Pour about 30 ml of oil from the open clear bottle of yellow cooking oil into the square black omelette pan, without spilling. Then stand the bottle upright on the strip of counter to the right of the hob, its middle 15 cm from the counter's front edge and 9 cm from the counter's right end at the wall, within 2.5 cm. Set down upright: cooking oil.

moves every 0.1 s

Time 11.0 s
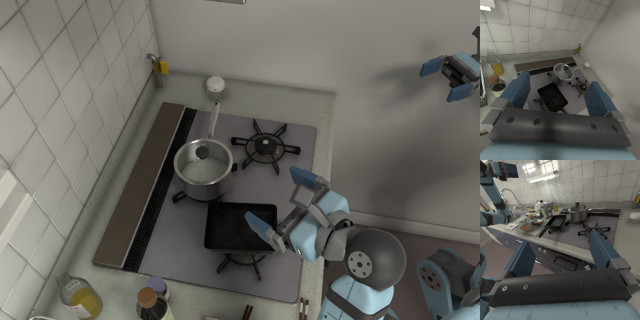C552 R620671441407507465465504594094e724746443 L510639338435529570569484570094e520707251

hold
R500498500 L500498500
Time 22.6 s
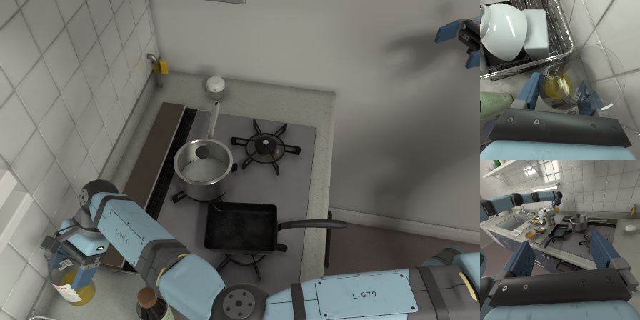C552 R620645441407507465465504594094e724720443 L408706334458567439422506562063e498652295

L507488515490512497500
L510487516489513497500
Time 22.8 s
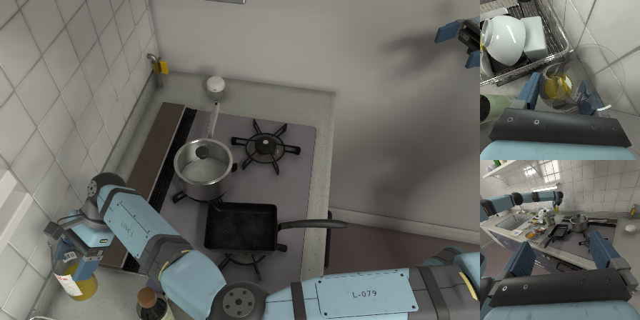C552 R620645441407507465465504594094e724720443 L410703337453563438428514568063e498651295

L511488515489513497500
L513489514489513497500
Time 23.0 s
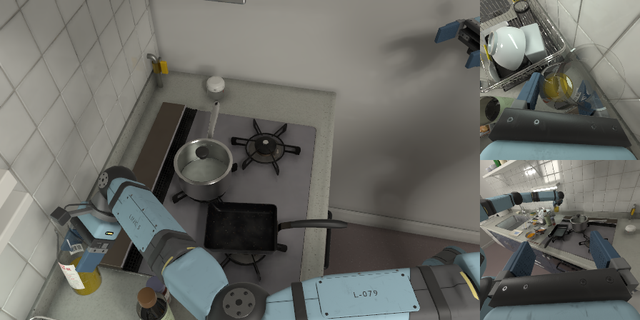C552 R620645441407507465465504594094e724720443 L413700341448559438436521574063e498650294

L514489513489513497500
L516490512489513497500
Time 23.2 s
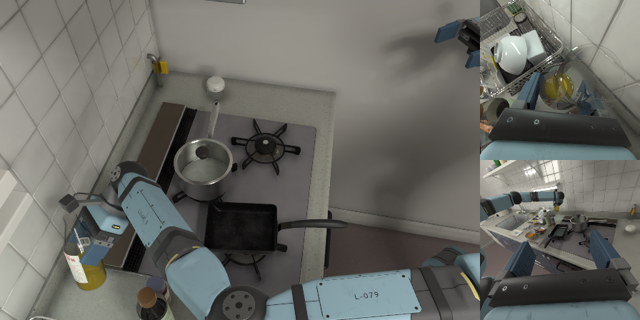C552 R620645441407507465465504594094e724720443 L415699343444556439442527577063e498648293

L517491512489513496500e500491493
L519491511488514496500
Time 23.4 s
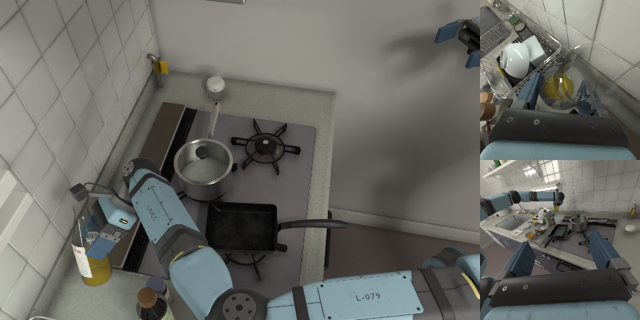C552 R620645441407507465465504594094e724720443 L420696346438551440454538580063e498647291

L520492510489514497500
L521494509489513497500
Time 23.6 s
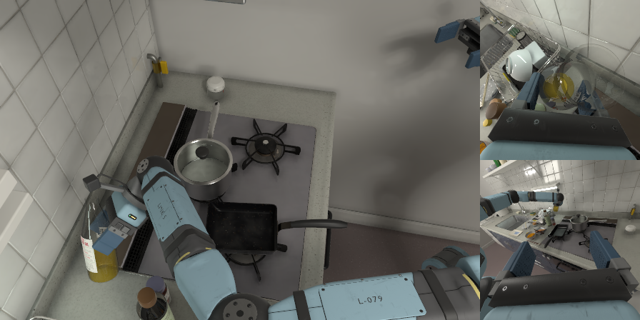C552 R620645441407507465465504594094e724720443 L425695348433548443464545581063e498645289

L521494509489513497500
L522495508489513497500
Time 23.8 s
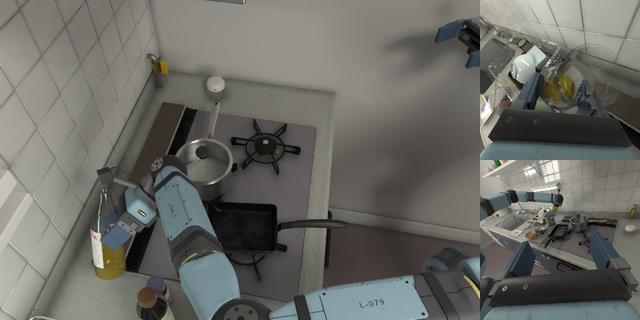C552 R620645441407507465465504594094e724720443 L430694350428545447473553580063e498645287

L523496507489513497500
L524497506489513497500
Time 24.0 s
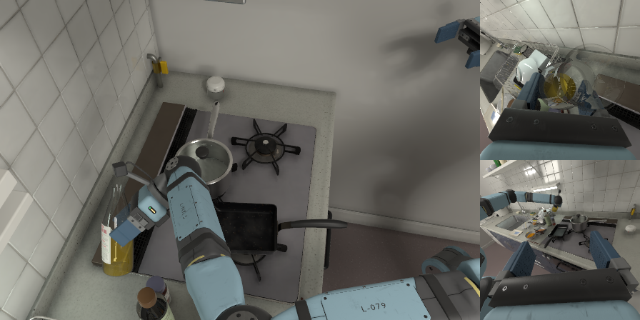C552 R620645441407507465465504594094e724720443 L435693352424542450482560578063e499644284

L524499505488513496500
L524500505488514496500
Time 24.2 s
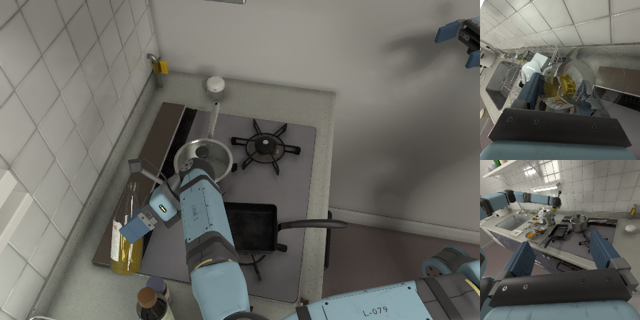C552 R620645441407507465465504594094e724720443 L440693353420540455492568573063e499643282

L525501505489514497500
L525502504489513497500
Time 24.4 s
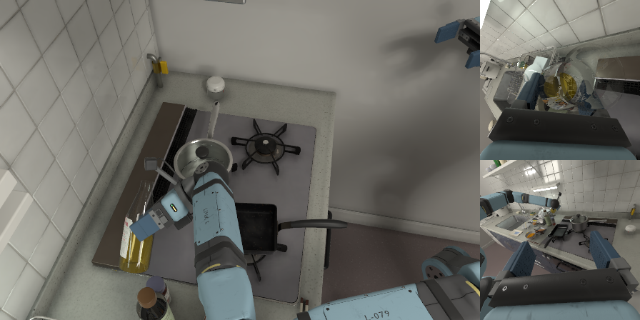C552 R620645441407507465465504594094e724720443 L445693353417539459499572569063e500643279

L524503503489513497500
L524505502489513497500
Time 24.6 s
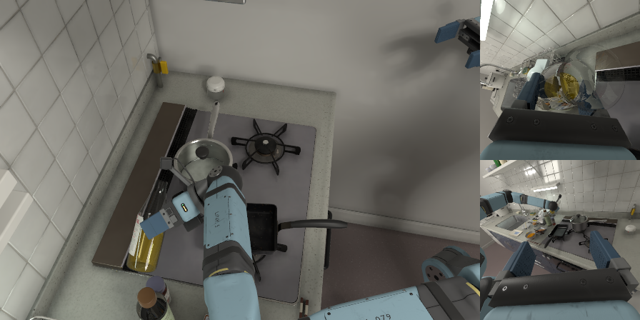C552 R620645441407507465465504594094e724720443 L451694354414537466510579561063e500643277

L524507502489513497500e502497491
L524508502489513497500e501495493
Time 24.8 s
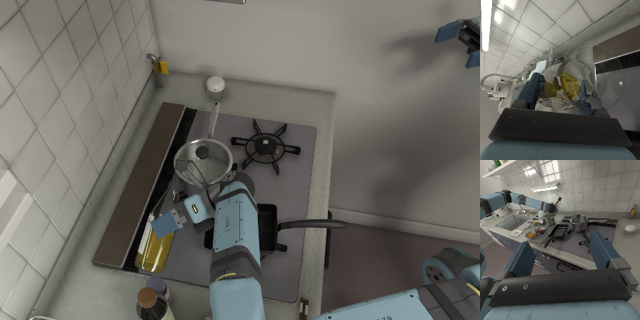C552 R620645441407507465465504594094e724720443 L457696355411536472518583552063e500642275

L524509501489513496500e502498492
L522510501489514496500
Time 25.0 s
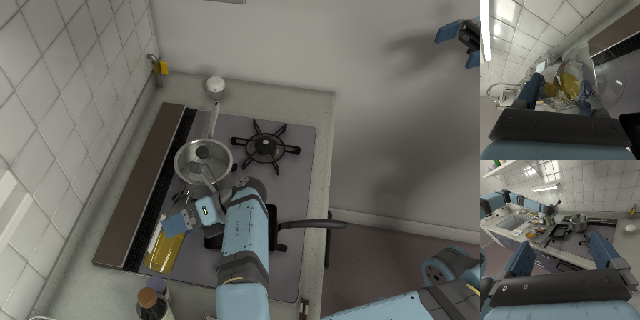C552 R620645441407507465465504594094e724720443 L462698355410537478525587543063e501642273

L522513500489514497500
L521515500489513497500
